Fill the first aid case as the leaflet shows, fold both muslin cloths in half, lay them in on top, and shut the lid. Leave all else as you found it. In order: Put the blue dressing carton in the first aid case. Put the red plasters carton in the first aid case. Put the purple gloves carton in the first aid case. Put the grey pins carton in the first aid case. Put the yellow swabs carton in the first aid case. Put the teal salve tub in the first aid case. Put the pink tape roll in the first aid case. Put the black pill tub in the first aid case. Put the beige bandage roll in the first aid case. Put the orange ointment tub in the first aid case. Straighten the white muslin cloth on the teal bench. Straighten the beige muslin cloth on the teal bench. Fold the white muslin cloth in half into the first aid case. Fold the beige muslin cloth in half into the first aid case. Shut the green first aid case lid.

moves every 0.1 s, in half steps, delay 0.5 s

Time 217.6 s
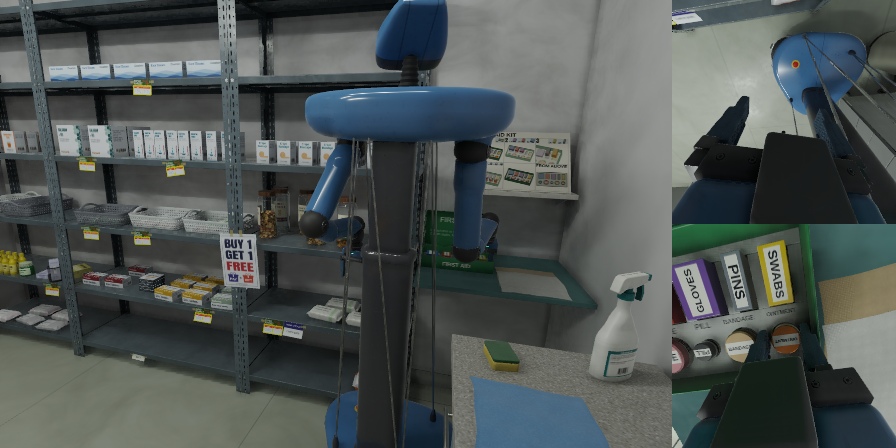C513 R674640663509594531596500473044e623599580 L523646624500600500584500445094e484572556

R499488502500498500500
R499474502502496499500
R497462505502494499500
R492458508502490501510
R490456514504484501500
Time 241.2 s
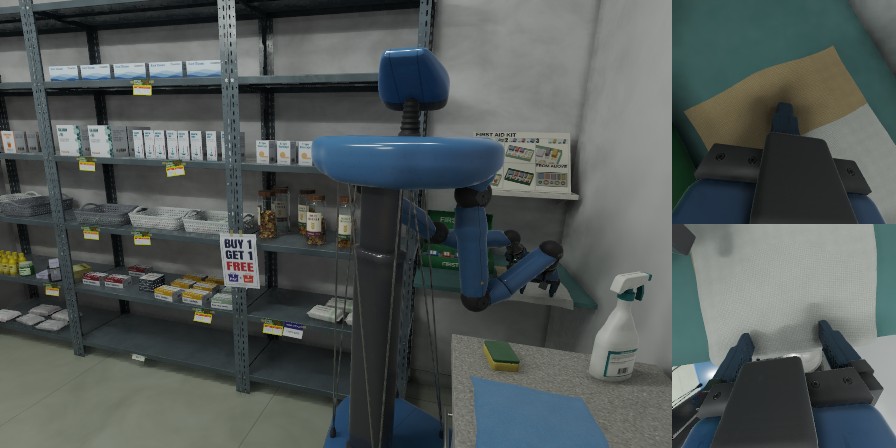C513 R700646593513587547596500473094e624633550 L717645652552576539560500420000e607595625

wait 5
L505508503
L505508505
L506508510
L507510514
L505510518
L505510520
L505510520
L505510520
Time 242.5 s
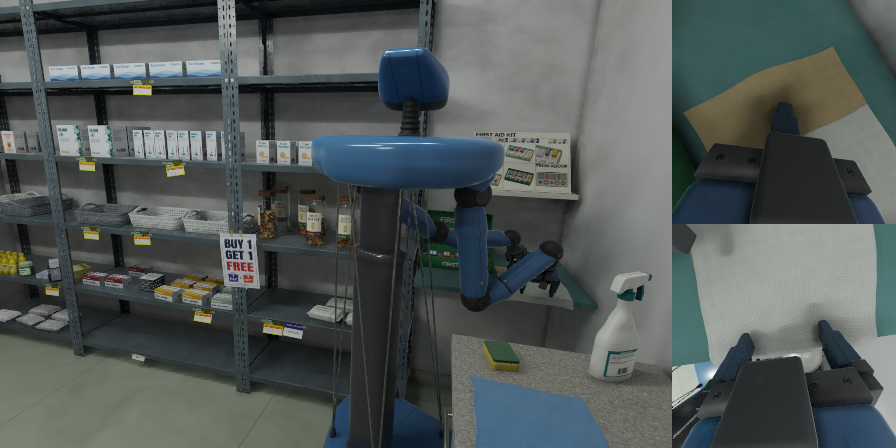C513 R700646593513587547596500473094e624633550 L718645652553576539559500420000e608594625

L505510520
L505510520
L504510516
L503510513
hold
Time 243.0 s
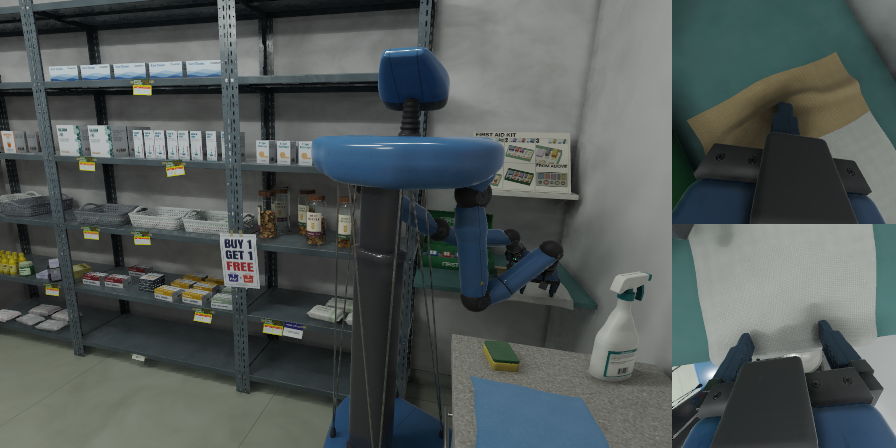C513 R700646593513587547596500473094e624633550 L719645656553576539559500419000e609592626

hold
hold
L500510508
L501510511
L502510515
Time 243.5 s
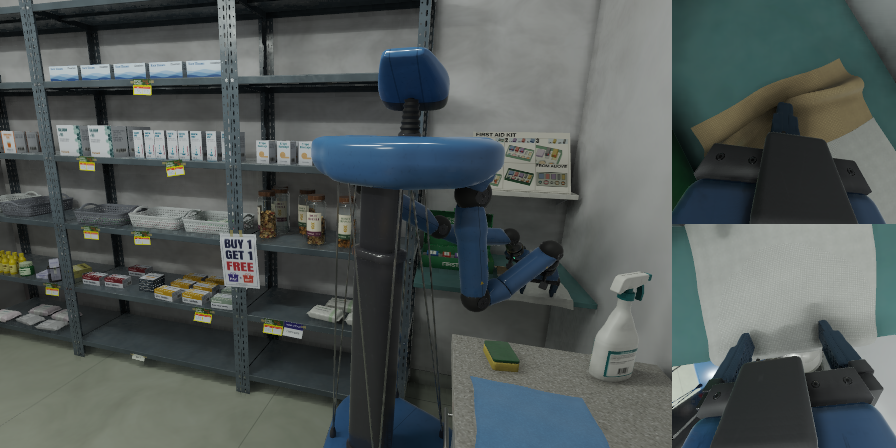C513 R700646593513587547596500473094e624633550 L720645658553576539559500419000e610590628

L504510518
L503510519
L503510519
L503510521
L503508521
L503508521
L503508519
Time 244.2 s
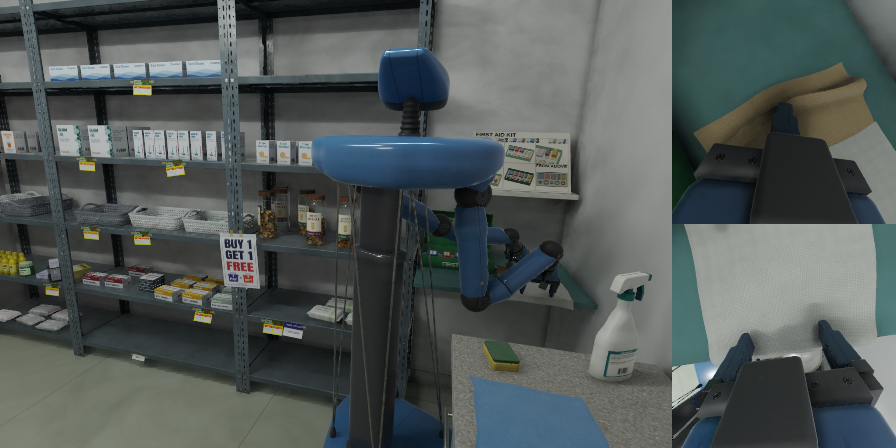C513 R700646593513587547596500473094e624633550 L720645660553576539559500419000e611588629

L503508519
L502508517
L501508513
L501508511
hold
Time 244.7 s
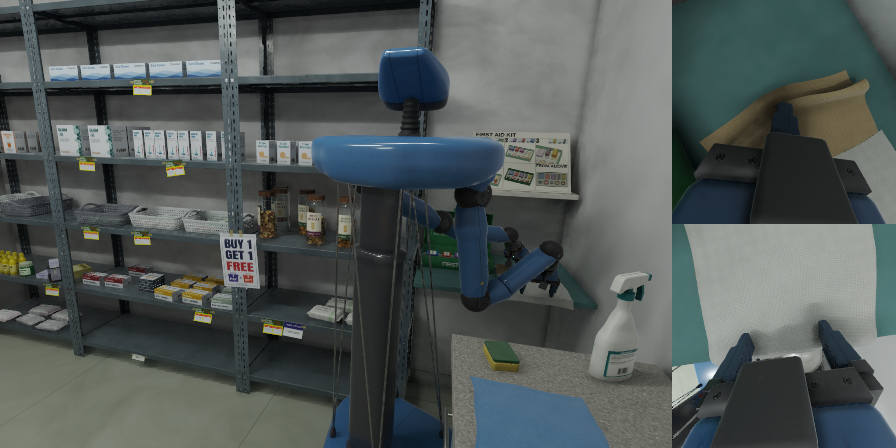C513 R700646593513587547596500473094e624633550 L721645664553576539559500419000e613585631

hold
hold
hold
hold
R501516498 L499506504
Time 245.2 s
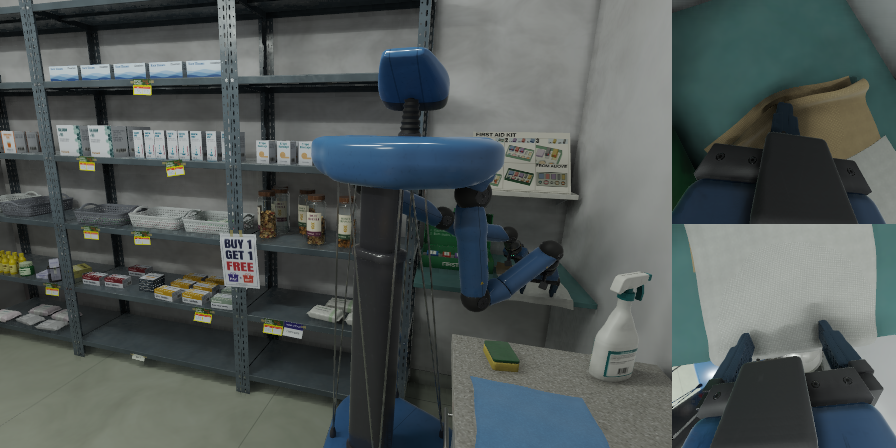C513 R700646593513587547596500473094e624633550 L722645667553576539559500420000e614581633

R501506498e494488498 L499496504e499488502
R501488498e492472498 L501480504e502468501
R500466500e498462499 L501458502e498466499
R498450499e504458501 L498448499e492474498
R496450499e502458501 L496452499e494470498
R498460499e500460500 L498460499e498462499
R500464500e500460500 L500464500e500462500
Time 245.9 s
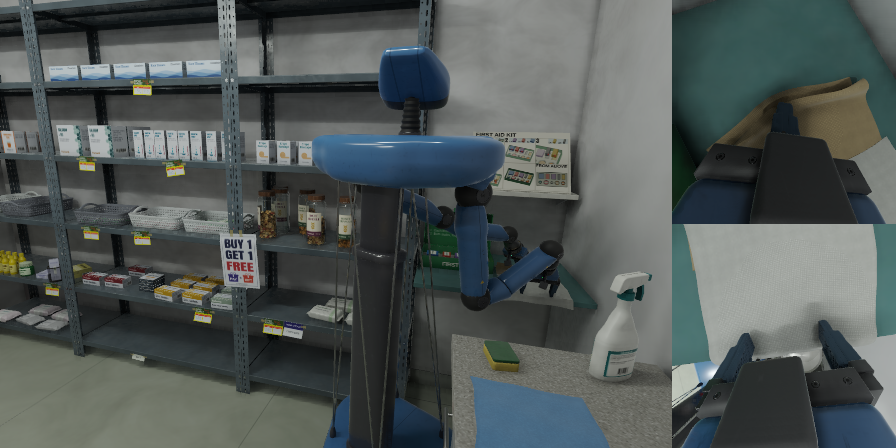C513 R700646593513588546596500473094e624632550 L721645667552576539559500420000e614580633

R502464501e498462499 L500464500e500462500
R500462500e498460499 L500462500e500460500
R498466499e496460499 L498466499e502456501
R498478499e492466498 L498476499e506452500
Le504472501
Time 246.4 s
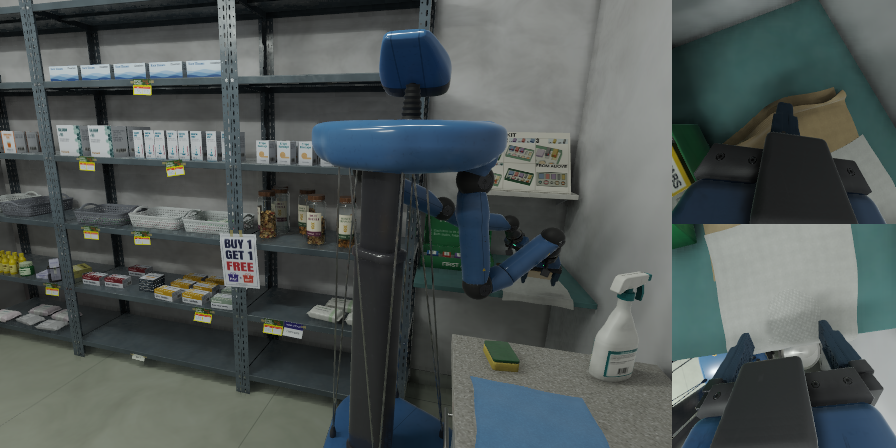C513 R700633593513588545596500473094e624621550 L721632667552576539559500420000e614571633

hold
hold
hold
hold
R506500502498506501500 L495498497499502502500
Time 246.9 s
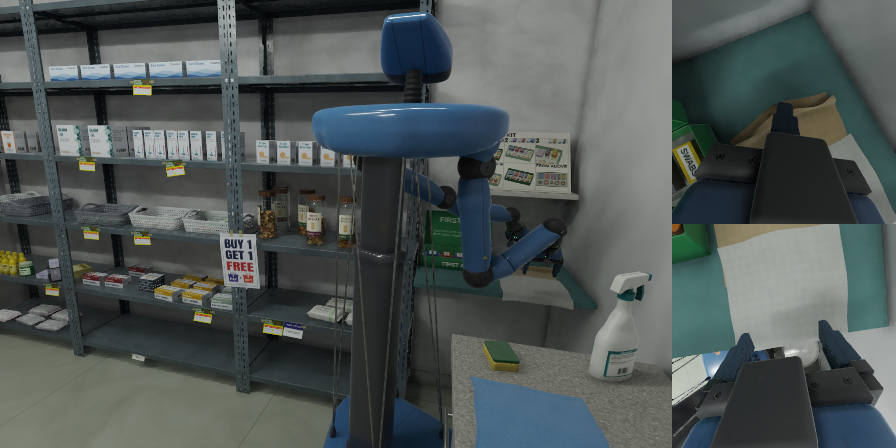C513 R700625593512588545596500473094e624611550 L721623667552576539559500420000e614559633

R512502501497512503497 L488498491499506504510
R520506503495516503500 L479502484498510506507
R526510503493522504500 L474502481498512508509
R532512504490528508496 L469500475495514509500
R536514506490532508500 L466500472495516511512
